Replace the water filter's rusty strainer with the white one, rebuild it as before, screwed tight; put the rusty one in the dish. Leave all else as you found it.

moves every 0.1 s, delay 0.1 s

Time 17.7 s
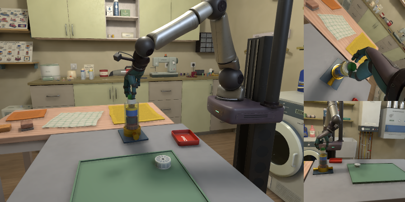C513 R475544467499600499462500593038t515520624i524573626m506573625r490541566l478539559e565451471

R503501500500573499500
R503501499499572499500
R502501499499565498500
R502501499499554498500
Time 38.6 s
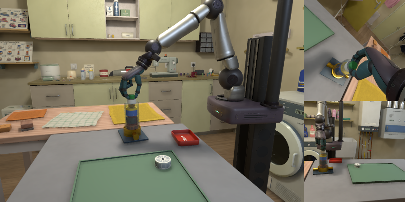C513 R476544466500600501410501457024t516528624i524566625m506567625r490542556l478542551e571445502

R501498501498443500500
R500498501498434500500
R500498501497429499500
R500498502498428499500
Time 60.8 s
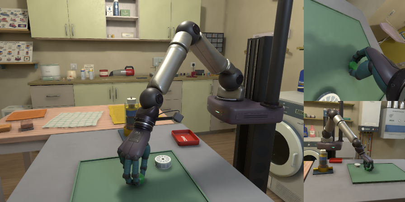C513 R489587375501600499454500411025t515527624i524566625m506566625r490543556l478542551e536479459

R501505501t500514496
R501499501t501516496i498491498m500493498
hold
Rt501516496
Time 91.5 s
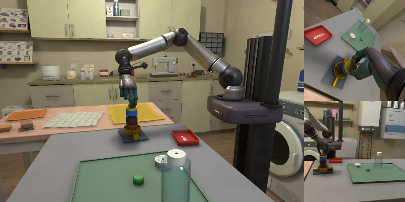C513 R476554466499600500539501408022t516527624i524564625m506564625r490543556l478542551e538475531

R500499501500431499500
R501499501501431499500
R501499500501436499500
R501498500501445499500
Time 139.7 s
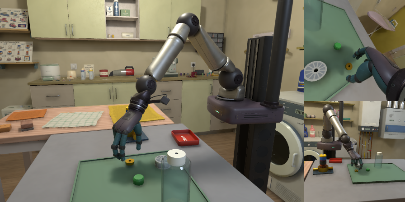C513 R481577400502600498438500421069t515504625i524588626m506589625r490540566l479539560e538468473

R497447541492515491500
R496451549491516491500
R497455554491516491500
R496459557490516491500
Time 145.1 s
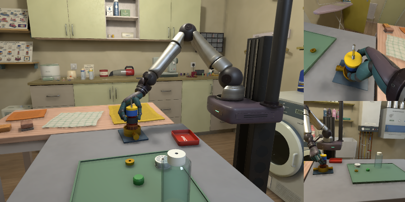C513 R476571467512584448403500477047t515514625i524577626m506577625r490540566l479539560e550468537

Rt501517497i499492498m500492497r500500498l500500498
Rt502528494i498486497m500485496r500500497
Rt503531492i498484497m500484496l501500497
Rt503531492i499483497m499484496r500500497
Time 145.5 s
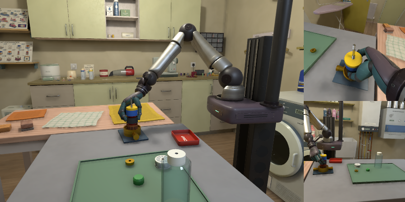C513 R476571466513584448403500477044t515516624i524575625m506576625r490540564l479539558e550469537

R501494500r500500497l501501498
R501487500m499484495l500500498
R501479500t503531491i498483496r500500497l500500498
R501473500
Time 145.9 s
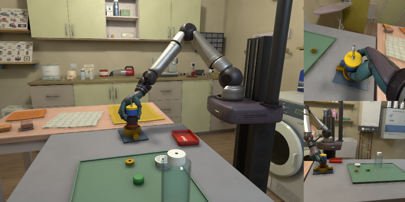C513 R476569466512584448403500477043t515517624i524575626m506575625r491540561l479540555e551467536

R501469501r500501497l500501498
R501467501
R501466500
R501466500500499500500t502531492r499501498l500501498
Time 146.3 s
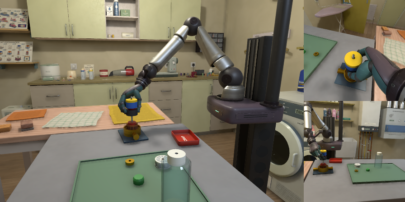C513 R476560467512584448403500477043t515517624i524575625m506575625r491541558l479541553e556460531

R501466500
R501466501
R501466501
R501467501
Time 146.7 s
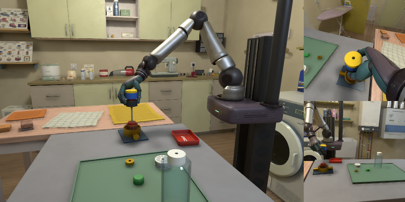C513 R476549466513584448403500477043t515517624i523575625m506575625r490542556l478542551e562454524

R501467500
R501467498
R499467490500498500500
R497469478500496500500
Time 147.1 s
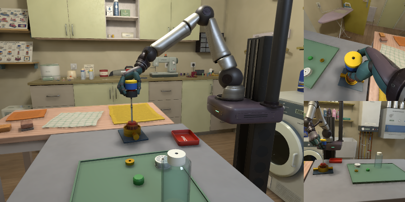C513 R476539466513584448403500477043t515517624i523575625m506575625r490542556l478542551e568449519

R493481462500494500500
R490495448500493500500
R489510440500492500500
R489519438500491500500
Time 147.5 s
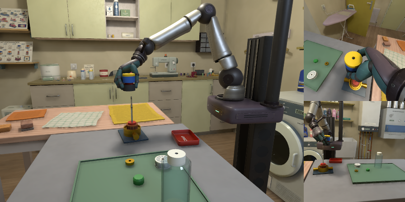C513 R474532456516584449404500471043t515517624i523575625m506575625r490542556l478542551e567449514

R489525438500491500500
R489529439499492501500
R490531440499492501500
R490533442500492501500
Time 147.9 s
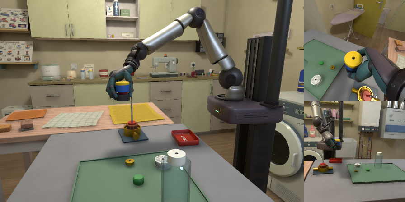C513 R470539436521584451408501462043t515517624i523575625m506575625r490542556l478542551e553455510

R490534443500492501500
R490536443500492500500
R490537444500492500500
R490538444500492500500
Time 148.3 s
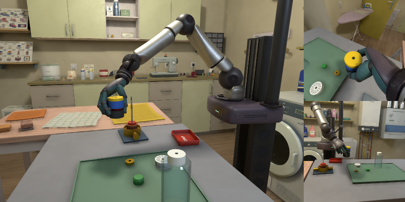C513 R466551417526584453412500453043t515517624i523575625m506575625r490542556l478542551e538464502

R490539445500492501500
R491540446499492501500
R491539448499492501500
R492538452499492501500
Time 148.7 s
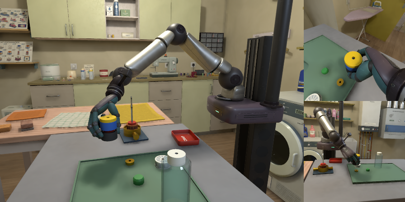C513 R463564398530584456417501445043t515517624i523575625m506575625r490542556l478542551e527478490

R493536458500493501500
R494533465500494500500
R495528474500496500500
R497522481500497500500
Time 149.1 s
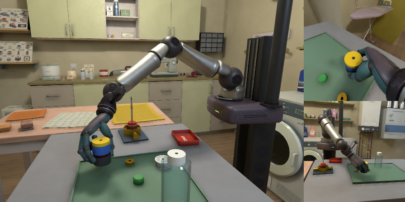C513 R460576384534584458422500438043t515517624i523575625m506575625r490542556l478542551e520492478

R499517489
R500513495
R500510499
R500507501
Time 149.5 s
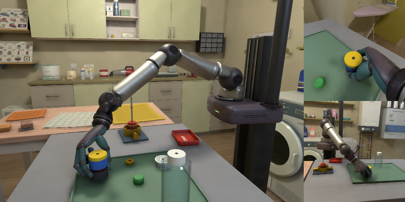C513 R459583378535584459424501436043t515517624i523575625m506575625r490542556l478542551e518500473

hold
R501501501
hold
hold
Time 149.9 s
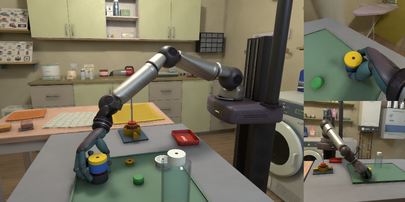C513 R459585378535584459424500436043t515517624i523575625m506575625r490542556l478542551e518502473

hold
hold
hold
R501498502
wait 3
R501499501t501524495i499487498m500488497r500501500
Rt500508499i500496499m500496499
Rt500499500i500501500m500501500r500499500
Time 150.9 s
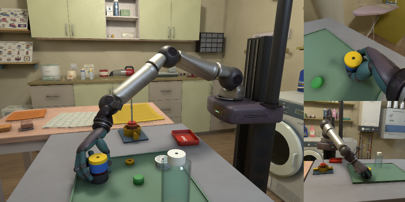C513 R459585378535584459423500436044t515516624i524575626m506575625r490542556l478542551e518501473

Rt500497500i500503500m500503500r500499500
Rt500496500i500505500m500505500
Rt501489500i500513500m500513500r500500503l500499501
Rt501491500i500510500m500510500r500499504l501498505
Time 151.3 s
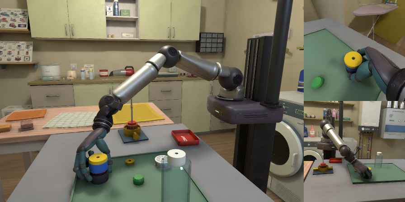C513 R459585378535584459423500436052t515512624i524579625m506579625r490541556l478542551e518501473

Rt500495500m500506500r500499507l500499504
Ri500501500l500499503
Rt500501500r500499503l500500502
Rt500501500r500500502
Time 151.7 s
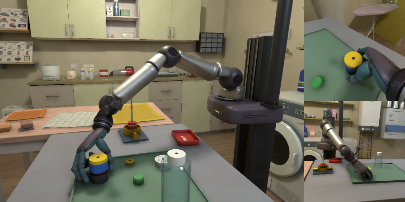C513 R459585378535584459423500436067t515506624i524587626m506588625r490540563l478540556e518501473

Rr500500502l500500502
R501497501r500500502
R501491501r500500502l500500502
R501484501
R501473501l501500501
R501463501
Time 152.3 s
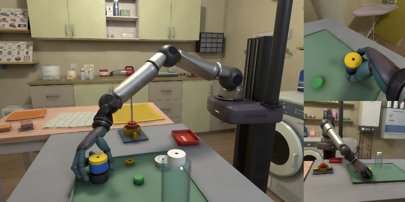C513 R459583378535584459423500436067t515506624i524587626m506588625r490540566l478540559e518500473

R501456501l501499501
R501452503
R503449511501502501500
R505446521501505501500
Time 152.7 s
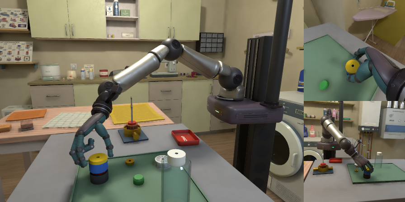C513 R459571379535584459423500436067t515506624i524587626m506588625r490540566l479539560e521492474

R508447535502508502500
R510451546502509502500
R512458555502509502500
R513464560502509501500e535454532
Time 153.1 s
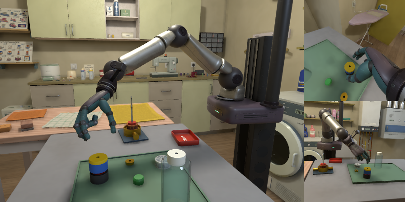C513 R461554387530586458419500441066t515506624i524587626m506588625r490540566l479539560e529477480

R514469563503509501500
R515473565503509501500
R515476566503509501500
R515479567503509501500
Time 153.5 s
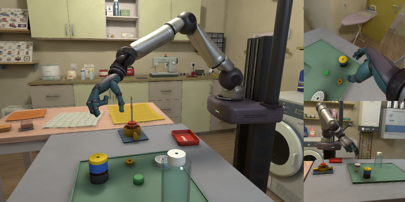C513 R465543407524587457413500450066t515506624i524587626m506587625r490540566l479539560e541462491

R514481568503509501500
R515484569503509501500
R515486569503509501500
R515488569503509501500
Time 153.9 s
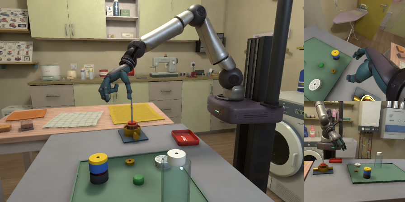C513 R469537429518589458408500460066t515506624i524587626m506587625r490540566l479539560e554453500

R515491568503509501500
R514494566503509501500
R513499559502508500500
R511503550502506500500
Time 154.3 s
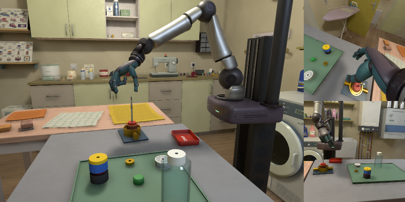C513 R473534451512590459405499470066t515506624i524587626m506587625r490540566l479539560e567447506

R508507537502505500500
R506508525
R504506514501502500500
hold
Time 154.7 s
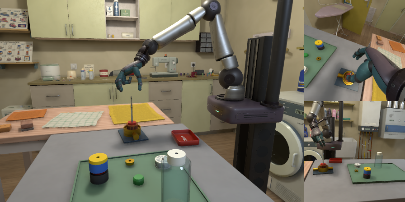C513 R475536465510591460403500476066t515506624i524587626m506587625r490540566l479539560e572446508

hold
hold
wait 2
Ri500501500m500499500
Rt500496501i498505501m499489498
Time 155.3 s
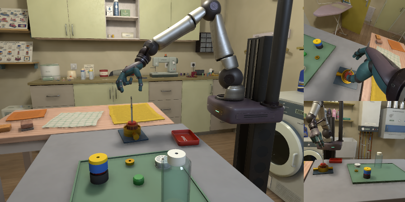C513 R476537467509591460403500477066t515506624i524587626m506587625r490540566l479539560e572446509

Rt500489500i495512500m499467481
Rt500484499i493515498m500460462
Rt500486498i493512497m501469457
Ri496507498
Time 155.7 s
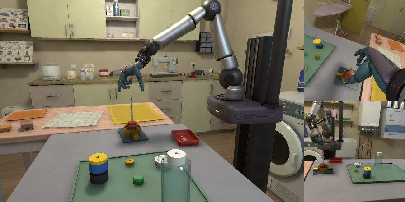C513 R476537467509591460403500477067t515493624i518601625m505550598r490540566l479539560e572446509

hold
Rm500499494
Rm500500495
Rt500503501i500493502
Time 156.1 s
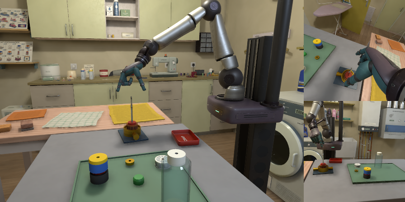C513 R476537467509591460403500477071t515488623i515606624m506543577r490540566l479539560e572446509

R501505501t500511502i500488502
R501513500t500511501i500484501
R501525500t500513500i500488500
R501534500t500509500i500490500
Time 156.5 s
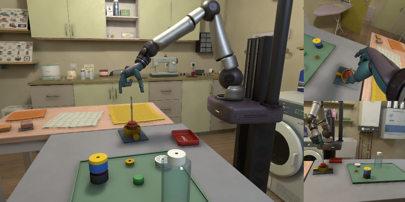C513 R476539467509591461403500477054t515498625i515591626m506543574r490540566l479539560e571446509

R501541501t500511500i500495500
R501544501t500506500i500495500
R502546501i500496500
R501546500t500503500i500496500
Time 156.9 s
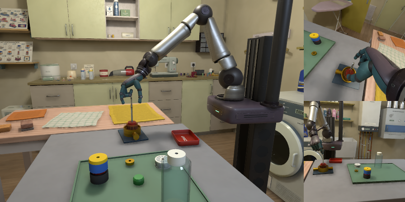C513 R475552467510591460403500477039t515509625i515584625m506543574r490540566l479539560e564450514

R501544501t500503500
R501541500t500504500
R501534501t500502500i500497500
R502527500t501510499i501488499m500500498r500501498l500501498
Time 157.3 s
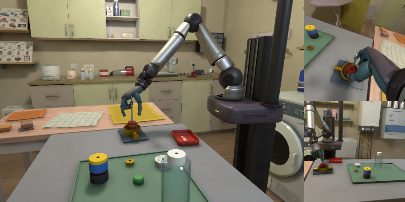C513 R476567467510591460403500477035t515512625i515580625m506543574r490540566l479539560e554458523

R501519500t500502500i500497500m500501500r500501500l500501500
R501515500t500499500i499503500m500500501
R501510500r500500501l500500501
hold
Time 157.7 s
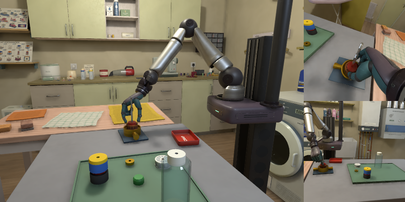C513 R476574467510591460403500477031t515515624i515577625m506543574r490541566l479540559e549464529

Rt500499500
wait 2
Rt500506500i500495500
hold
Ri500495500
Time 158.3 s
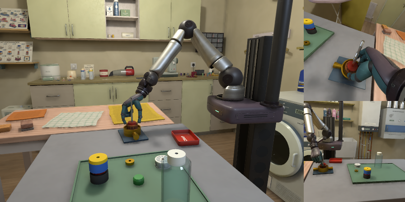C513 R476575467509591460403500477032t515514624i515579625m506543575r490541566l479540560e548465530

Rt500504500i500495500
Rt500504500i500495500
Rt500504500i500495500
Rt500504500i500494500
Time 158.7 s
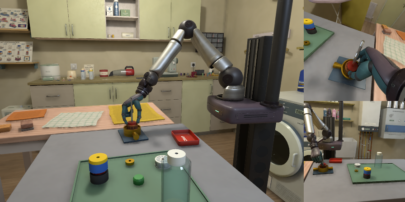C513 R476575467509591460403500477023t515520625i515573626m506543574r490541566l479540560e548465530

Rt500504500i500499500
Rt500501500i500497500
Rt500505499i501493499m500500499r500500499l500500499
Rt500509498i501488498m500500497r500500497l500500498
Rt501512497i502486496l501500497
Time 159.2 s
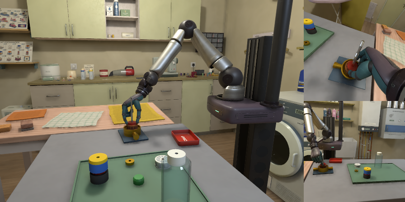C513 R476575467509591460403500477020t515522625i515572626m506543574r490540566l479540559e548465530

R501496500m500500497r500500497
R501489500m500500497r500500497l501501498
R501479500m500500497r500500497l500500498
R501470500i501489498m500500497r500500497l500500498
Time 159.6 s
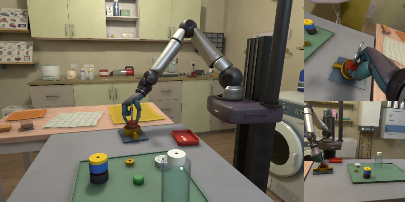C513 R476573467509591460403500477018t515523624i515569625m506543570r490540562l479540556e549464529

R501464500
R501461500m500500497r500500497l500501498
R501459500
R501459500t500511498m500500497r500501497l500501498
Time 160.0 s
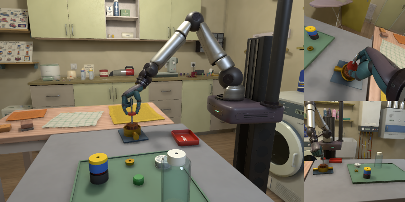C513 R476562467509591460403500477018t515524624i515570625m506543567r490540559l479540554e556457522

R501459500
R501459501
R501459500m500501498r499501499l500501499
R501459501
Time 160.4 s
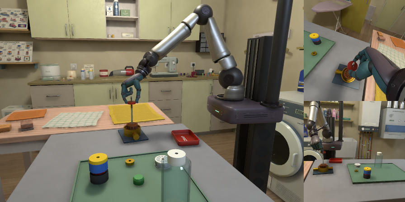C513 R476549467509591461403500477018t515523624i515570625m506543564r491541557l479541552e564450514

R503459496500498500500
R508461486500495500500m500501499r500502499l500500499
R513470472500491500500
R519488458500489500500
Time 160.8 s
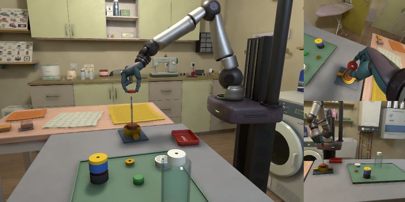C513 R477536464510591461403500474019t515523624i515570625m506545562r490543556l478542551e572446509

R522507448500487500500
R524521445500486500500
R524530446499486500500
R524535447499486500500
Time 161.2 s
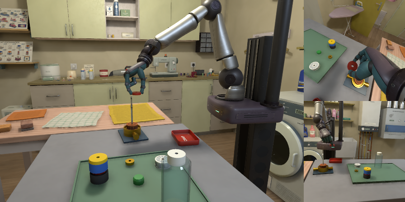C513 R484538448516592463408500460019t515523624i515570625m506545562r490543556l478542551e572445506

R524538448500487500500
R523539449500487500500
R523540450500487500500
R522542451500486500500
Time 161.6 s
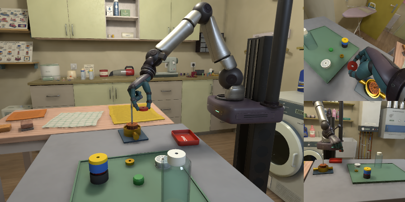C513 R491550431522591466415500447019t515523624i515570625m506545562r490543556l478542551e561450506

R521543452500486500500
R520543453499487501500
R519541457499488501500
R517537463499489501500
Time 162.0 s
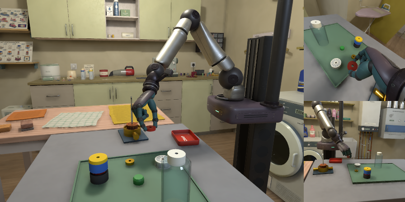C513 R498564415527591469425500434019t515523624i515570625m506545562r490543556l478542551e546458503

R514531471500491500500
R510524480500494500500
R507516488500496500500
R504509494
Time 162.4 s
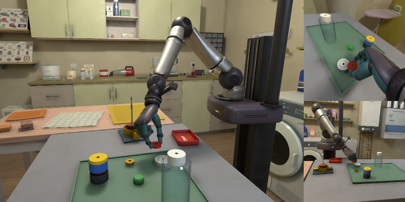C513 R502575406530591472431500427019t515523624i515570625m506545562r490543556l478542551e536467498

hold
hold
hold
R505500495
R510502488
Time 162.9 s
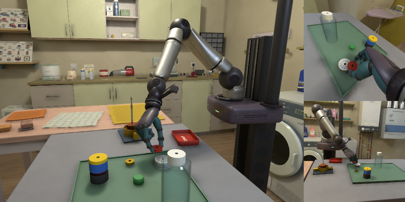C513 R503576404530591473432500426019t515523624i515570625m506545562r490543556l478542551e534469497

R514506482
R515508481
R512510486
R507510492
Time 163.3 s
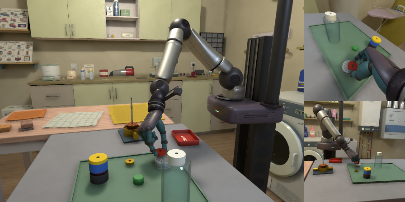C513 R506578399530591473432500426019t515523624i515570625m506545562r490543556l478542551e533470493

hold
R502504500
R501501501
hold
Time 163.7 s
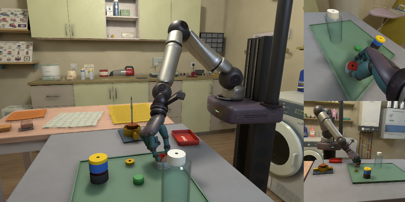C513 R508581397530591473432500426019t515523624i515570625m506545562r490543556l478542551e531472492

hold
Rt500505499i501494499
Rt499500500i500499500
Rt500498500i500502500
Rt500496500i500504500
Rt500490500i500511500m500499503r500499502l500499501
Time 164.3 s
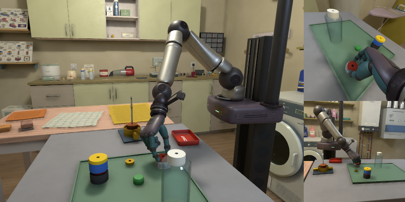C513 R508581397530591473432500426021t515522624i515571626m506545562r490543556l478542551e531472492

R501499501t500481500i500516500m500499506r500496504l501497503
Rt500481500i500513500r500499505l500499504
Rt500490500i500506500m500500506r500499503l501499503
Rt500499500m500500506r500500506l501500506
